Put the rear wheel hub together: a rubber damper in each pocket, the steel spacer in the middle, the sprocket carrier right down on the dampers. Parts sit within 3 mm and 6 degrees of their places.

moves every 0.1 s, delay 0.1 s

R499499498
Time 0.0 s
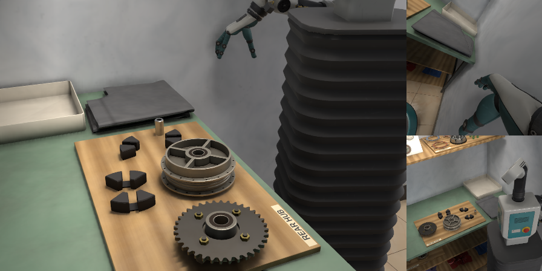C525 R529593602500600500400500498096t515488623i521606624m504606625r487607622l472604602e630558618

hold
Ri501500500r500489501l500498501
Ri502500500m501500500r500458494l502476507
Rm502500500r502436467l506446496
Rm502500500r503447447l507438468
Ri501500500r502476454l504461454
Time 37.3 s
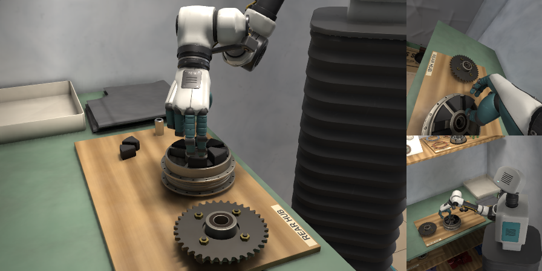C525 R498588426500600500484500401035t515521624i524572625m507572625r490540564l478539558e528566519

R507498501500538500500
R507498501500539500500r500500501
R507498501500539501500
R507499502500539501500
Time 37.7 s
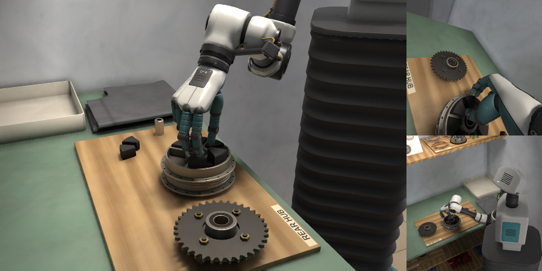C525 R500587426501600499438500421035t515521624i524572625m507572625r490540566l478539560e543571513

R507500502501539501500
R506501501501533500500
R505502500501523500500
R503504501500513500500
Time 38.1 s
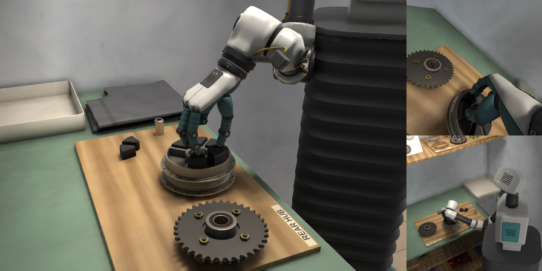C525 R502588426500600500409500458035t515521624i524572625m507572625r490540566l478539560e557571504

R502507501
R501510501
R501512501
R502515501
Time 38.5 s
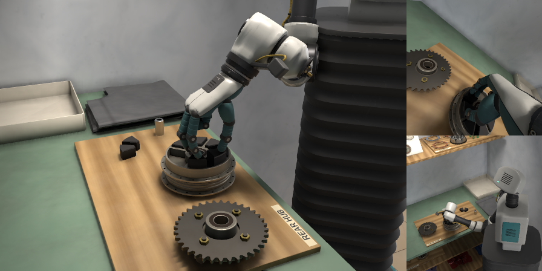C525 R503590427500600499406500466035t515521624i524571625m507572625r490540566l478539560e559571503

R502516500501500500500i500501500
R502515500
R501514501
R501515501t500500501
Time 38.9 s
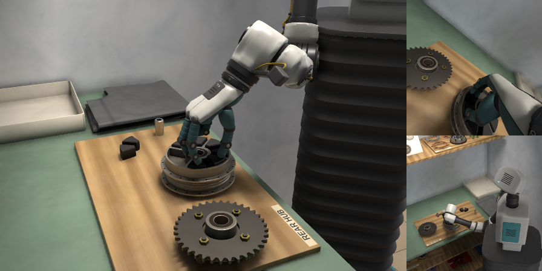C525 R503593426499600499406499466035t515522624i524572625m506572625r490540566l478539560e559571504

R501515501
Rt500504500i500498500m500498500r500500499l501500499
Rt501509498i499495499m500496499r500500497l501500497
Rt501511498m500495499
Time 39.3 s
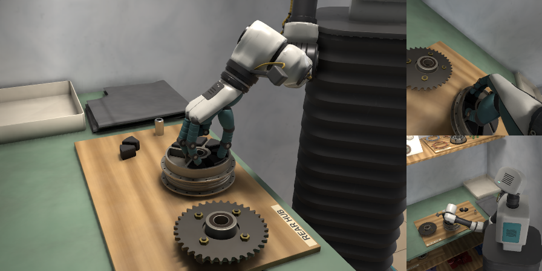C525 R503593426500600498406499466035t515522624i524572625m507572625r490540565l479539559e559571504

R502515501t501510498r500500497
Rt501510499r500500497l501500498
R502513501l500500498
R501505501t501505500i500498500m500503501r500500499l500500499
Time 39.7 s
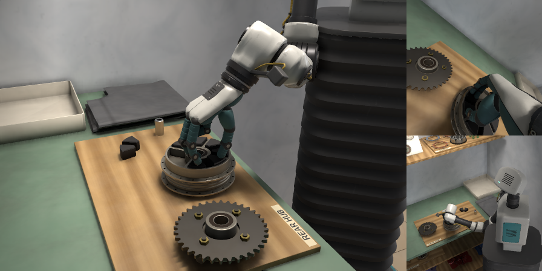C525 R503594426500600498406499466032t515522623i523572625m507567624r490540562l479539556e559571504

R499495503502501500500t500497500i500503500m500509501r500500502l500500502
R489485512501507500500t500492500i500507500m500512501r500500504l500499503
R477477523500514501500t500490501i500508501m500510501r500500504
R467479533500520501500i500505500l500500502
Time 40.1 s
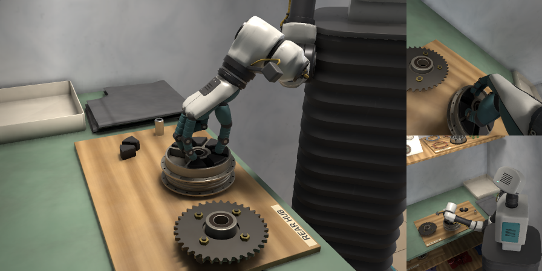C525 R500591429501600499404500471043t515519624i523576625m507577625r490540564l479539558e558571504

R463486538500523501500r500500502
R461494540501524500500t500499500
R461498539501524500500l500500501
R460501538501524500500
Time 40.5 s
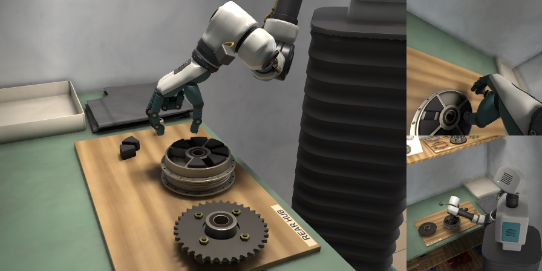C525 R485587444500600499400500501051t515514624i523579625m507580626r490540566l479539559e544570509

R460504538500524500500
R461508538500524500500
R463512538500523501500
R467518534501521501500
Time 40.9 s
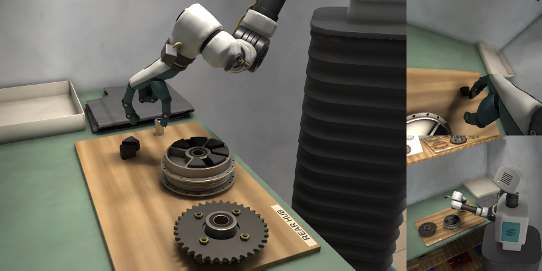C525 R469589458500600499406500533051t515514624i523579625m507580626r490540566l478539560e529566518

R473522528501517500500
R482523518500512500500
R490521510500507500500
R497513504
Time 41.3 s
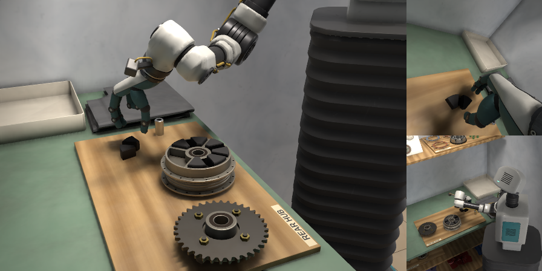C525 R459598468500600500415500552051t515514624i523579625m507580626r490540566l478539560e522563524

R500506501
hold
hold
hold
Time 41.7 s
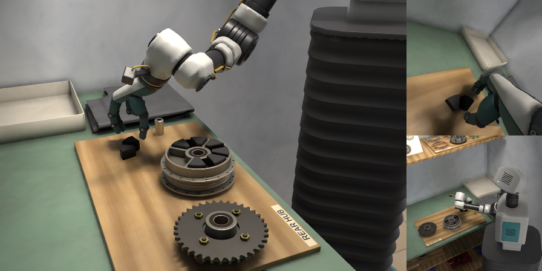C525 R459601469500600500415500553051t515514624i523579625m507580626r490540566l478539560e522563524

hold
hold
R501498499
hold
R501499499
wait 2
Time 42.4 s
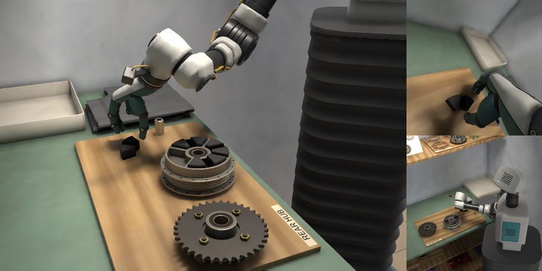C525 R459601469500600500415500553051t515514624i523579625m507580626r490540566l478539560e522563524

R501498500
R501499500t500505500i500495500m500494500
R501503501
R501509501500501501500t500505500m500494500
R501512501t500504500i500496500m500494500
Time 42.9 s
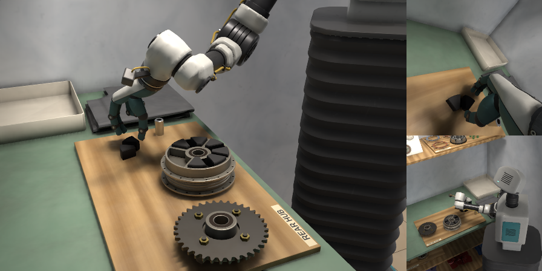C525 R458602469500600500415500553042t515518624i523575625m507575626r490540566l478539560e523563524

R501511500t500504500i500496500m500494500
R501506500t500504500i500496500m500494500
R501503500t500504500i500496500m500494500
Rt500504500i500496500m500499500
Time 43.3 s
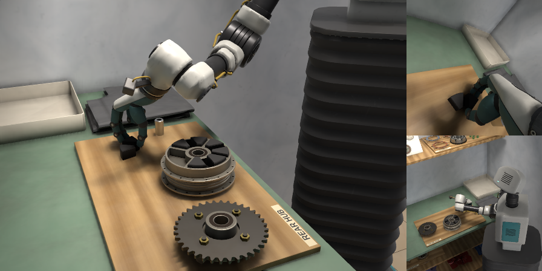C525 R458606469499600500416499554033t515522624i523571625m507569626r490540566l478539560e524564523

Rt500499500i500496500
Ri500496500
Rt500505499i500499500m500496499
Rt501517496i499494498m499491497r500500498l500501498
Rt502527492i499489497m499487495r500500497l501500497
R501498500t502530491i498487496m499486494l501501497
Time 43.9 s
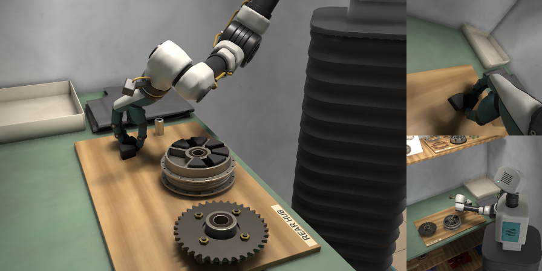C525 R458607469499600500416499554030t515523624i523567625m507567626r490540566l478539559e524564523

R501496500t502528491m499486494r500500497l501501497
R501489499r500500497
R503480497500499500500i499487496m500486494l500500498
R509470490500496500500r500500497l500500498
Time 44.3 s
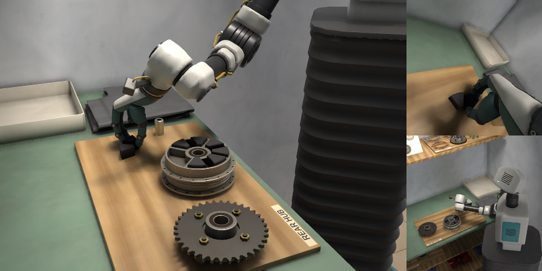C525 R459606469499600500416499554026t515525624i523567625m505567625r491540562l479540555e524564523

R517464483500492500500
R523465475500488500500r500500497l500501498
R527468470500486500500
R529473467500485500500
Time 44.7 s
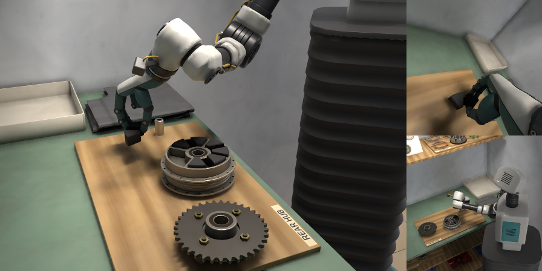C525 R464594463499600500411499546026t515525624i524567625m507567625r491540559l479540553e525564520

R530476466500484500500r499501499l500501498
R531480466500484500500
R531484466500484500500
R530491467500484500500r500501499
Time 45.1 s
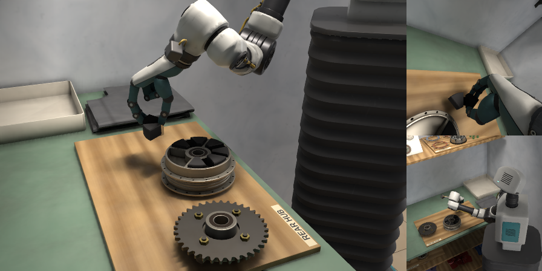C525 R475585450499600500404499526026t515525624i524567625m507567625r490541557l478542551e534566510

R527498471499486500500
R520506479499490500500
R513511487500494500500r500502499
R506511495500497500500
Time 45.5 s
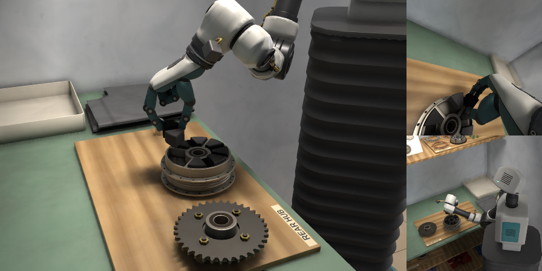C525 R485584438499600500400499508026t515525624i524567625m507567625r490541557l478542551e543567502

R503508499
R501505501
R501503500
hold
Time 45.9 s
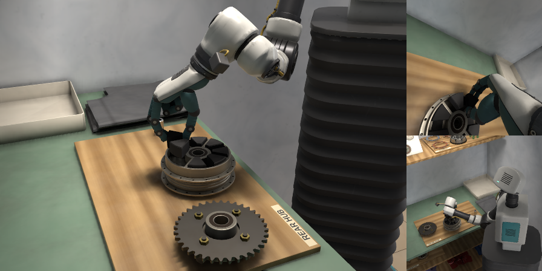C525 R486588437500600500400500506026t515525624i524567625m507567625r490543556l478542551e545568503

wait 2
R501498501
hold
R501498502
hold
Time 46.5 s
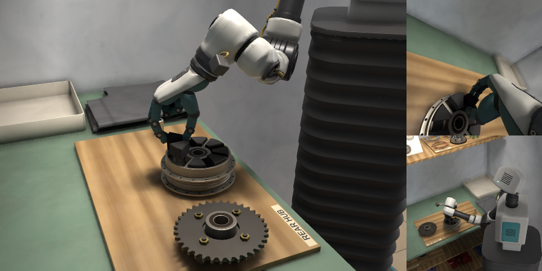C525 R486589437500600500400500506026t515525624i524567625m507567625r490543556l478542551e546568503

hold
hold
R501501501500498500500
R502503501500497500500
R502506501500497500500
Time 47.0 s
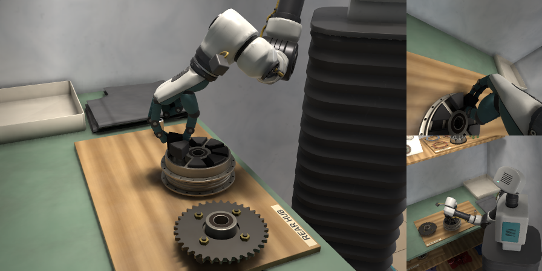C525 R486589437500600500400500505026t515525624i524567625m507567625r490543556l478542551e545568503

R502506501
R501506501
R501505501
R501503500
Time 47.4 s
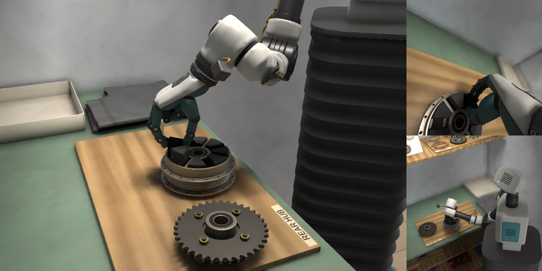C525 R486592437500600500400500502026t515525624i524567625m507567625r490543556l478542551e546569505

R501502500
hold
hold
Rt501520494i499490497m499489496
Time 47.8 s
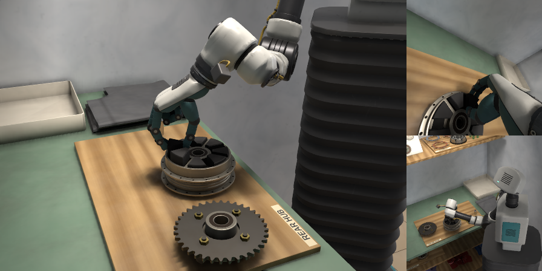C525 R486593437499600500400500502026t516526624i524567625m507566625r490543556l478542551e546569505

Rt500507498i500497499m500496499
Rt500499500i500501500m500501500
Rt500497500i500503500m500503500
R502501501t500497500i500503500m500503500
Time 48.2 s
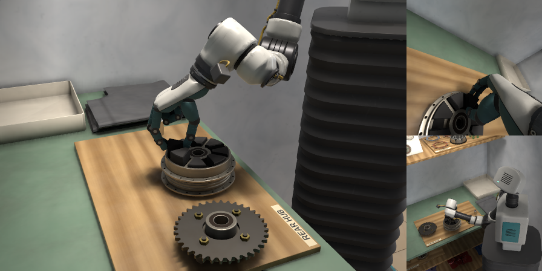C525 R486593437500600500400500502028t516524624i524568625m507567625r490543556l478542551e546569505

hold
hold
R501496500
R501493500
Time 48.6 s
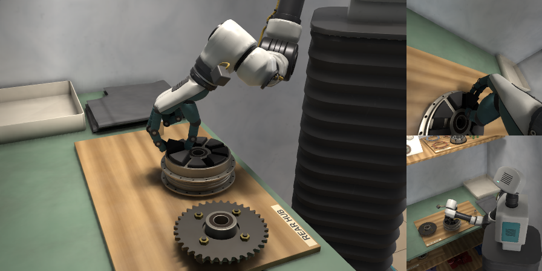C525 R486593437500600500400500502034t516521624i524571625m507570625r490543556l478542551e546569505

R501488500
R501484500500499500500
R501484500500496500500m500501500r500499501l500499501
R502488500500490500500r500499502
